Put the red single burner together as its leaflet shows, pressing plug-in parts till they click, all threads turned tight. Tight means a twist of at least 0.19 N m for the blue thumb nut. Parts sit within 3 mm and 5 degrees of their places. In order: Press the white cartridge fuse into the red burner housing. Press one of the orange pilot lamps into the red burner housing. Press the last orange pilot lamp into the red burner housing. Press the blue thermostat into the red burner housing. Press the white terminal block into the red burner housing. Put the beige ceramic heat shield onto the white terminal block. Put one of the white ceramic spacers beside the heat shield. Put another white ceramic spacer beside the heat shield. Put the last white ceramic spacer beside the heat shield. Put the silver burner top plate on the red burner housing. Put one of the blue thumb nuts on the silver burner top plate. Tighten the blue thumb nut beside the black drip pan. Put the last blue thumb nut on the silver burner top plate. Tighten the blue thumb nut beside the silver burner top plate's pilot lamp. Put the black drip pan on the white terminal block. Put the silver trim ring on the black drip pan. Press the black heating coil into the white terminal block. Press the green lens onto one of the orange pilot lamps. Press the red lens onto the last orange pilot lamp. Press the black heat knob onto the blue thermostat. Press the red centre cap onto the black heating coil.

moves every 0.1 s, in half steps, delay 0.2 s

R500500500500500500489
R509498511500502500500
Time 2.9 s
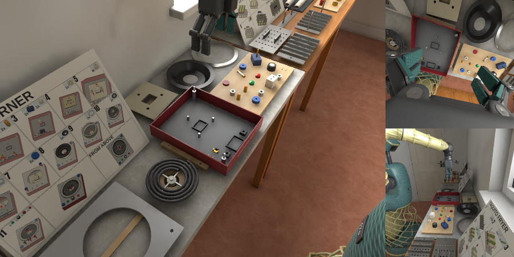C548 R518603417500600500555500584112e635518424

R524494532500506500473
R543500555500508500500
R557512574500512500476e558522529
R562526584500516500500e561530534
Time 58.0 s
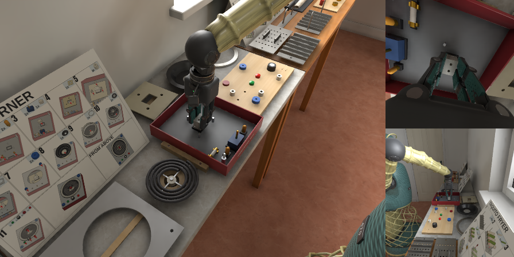C548 R511656398500600500417500555026e611546441

hold
hold
R500500500
hold
hold
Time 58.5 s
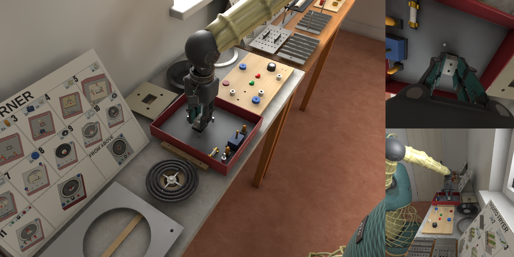C548 R511656398500600500417500555026e611546441

hold
R500500500500500500510
R500500500500500500506
hold
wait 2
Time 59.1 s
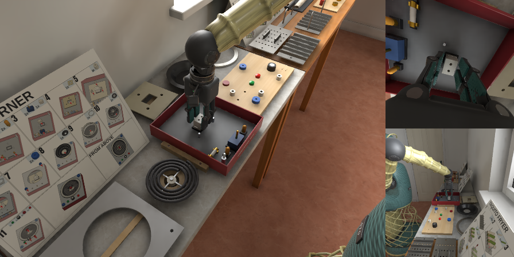C548 R511656398500600500417500555034e611546441

hold
R494472499
R487448503500504500505
R472450509498518501500e500486490
R457470516498532501505e484496489
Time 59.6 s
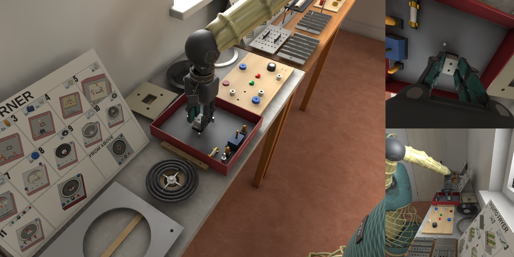C548 R511654398500600500417500555032e612545441

R449486519497536502500
R449490516497538502503
R454492515498538504500
R455496517500538503503
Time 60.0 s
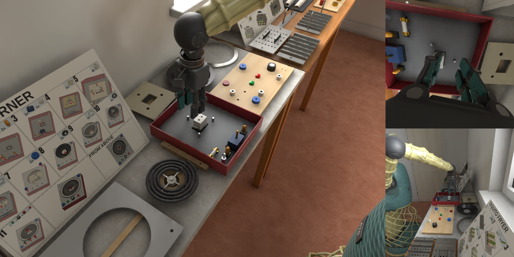C548 R501646402499600498431500573043e608543437

R456500519500538503500
R457500516498538504503e473500488
R458498515498538504500e474500490
R461500515500538503503e473498485
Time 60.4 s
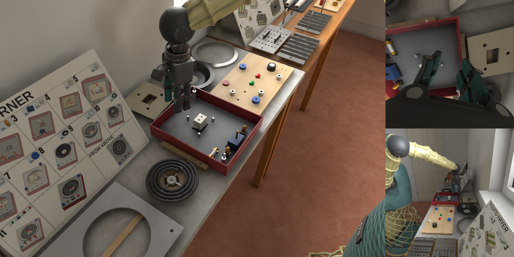C548 R493645405497600498452500588046e603541434

R460500513501536504500
R458500515501536504503
R458498515501538504500
R459500516500538503503
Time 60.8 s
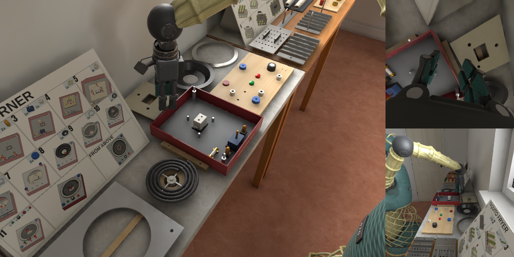C548 R484645409494600498478500598052e597541431

R457500516501538504500
R457500516501538504500e470500480
R457502516501536504500
R453506518501538504500
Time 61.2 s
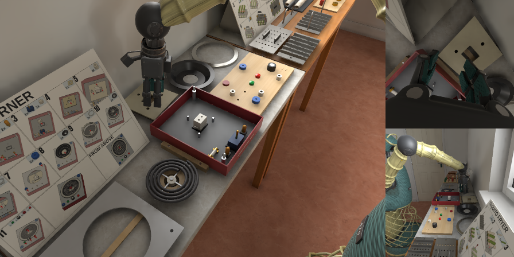C548 R475645412491600500507500600059e590540426

R451510518502538503500
R451512518502536503500
R459516516502530503500
R471520512502520503500
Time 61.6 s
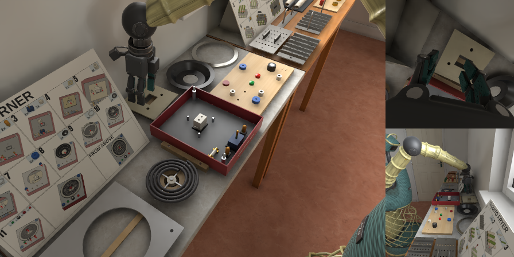C548 R465646416489599504534500594059e581541420

R483520508502510503500e485514497
R493514500501504502500
hold
hold
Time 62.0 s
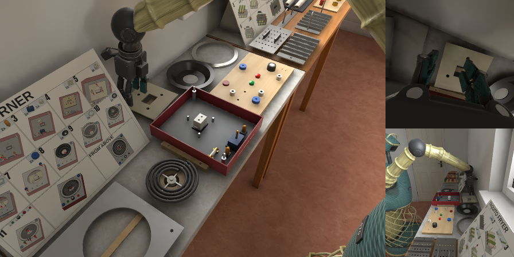C548 R458650419488599507549500587059e575544417

R500498500
hold
R500500500
hold
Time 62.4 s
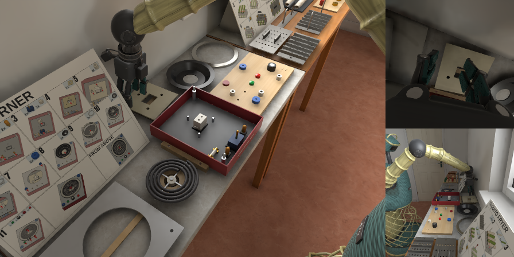C548 R458651419488599507549500587059e575544417

hold
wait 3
R508512497
R515526496498498501500
R513532497
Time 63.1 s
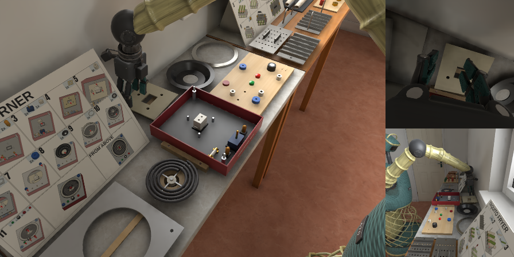C548 R458651419488599507549500587059e575544417

R507528500500500500500
R503520498
R500514497
R502508499
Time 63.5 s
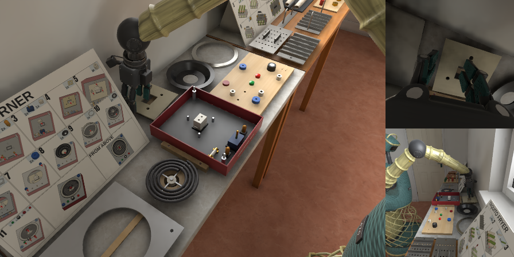C548 R460657418488599506549501587059e575545418

hold
R500502500
R500500500500500500478
hold
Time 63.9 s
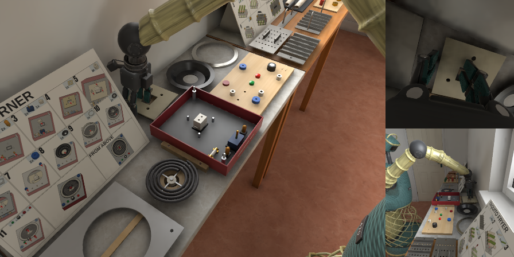C548 R460659418488599506549500587059e574546418

hold
hold
hold
hold
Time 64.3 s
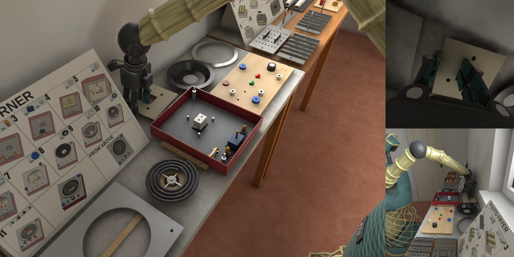C548 R460659418488599506549500587046e574546418

R502476499
R506452495e520478500
R523432485500502500500e536460498
R542432470500504500500e547446492
R563446457500504500500e553440487
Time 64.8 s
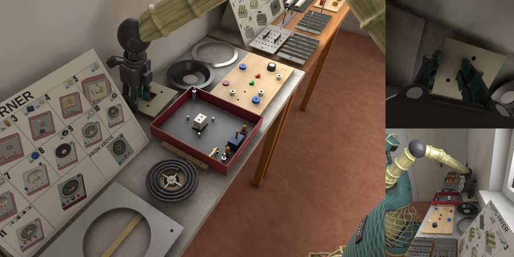C548 R461654418488599506549500587046e576543418

R574466448502504499500e555442486
R580484446500504497500
R581494445499504498500
R583500444499504498500
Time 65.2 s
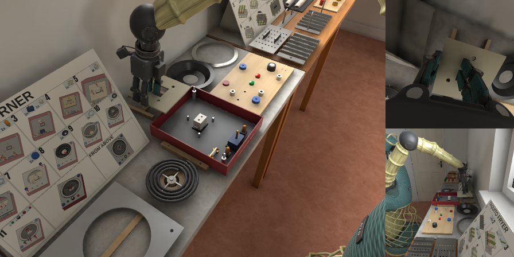C548 R473643409487599507551500586046e587531415

R583502444500504497500e544460481
R575506450500504497500
R563510457499504498500
R547510469
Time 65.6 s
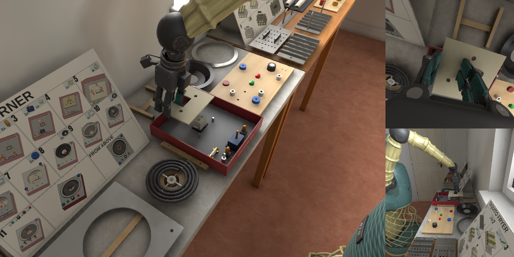C548 R492643396488599508554500584046e600519410

R530510480
R514510489
R505510496
hold
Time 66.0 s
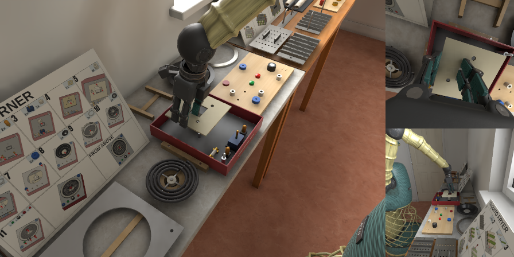C548 R501645391488599508555500583046e602516407

R502502499
hold
hold
hold
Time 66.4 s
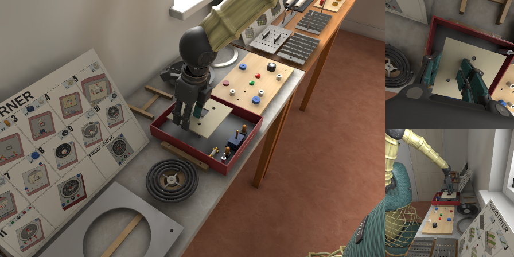C548 R502646390488599507555500583046e602516407

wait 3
R500510500
R500522503e490512510
R500522503499500498500e490512510
R500514500e492508503
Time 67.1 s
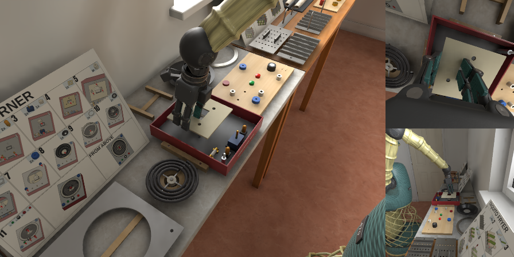C548 R502647390488599507555500583046e601516407

R502508499e496502501
Re497500500
R500502500
hold
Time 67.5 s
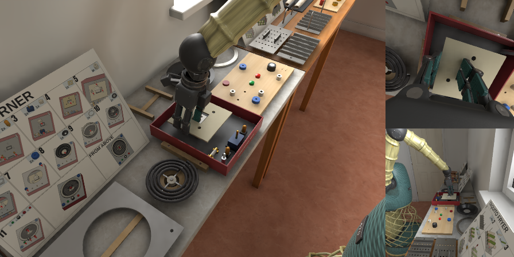C548 R502651391489599507555500583046e600518409

hold
hold
R499500498500500500510
R499500498500500500509
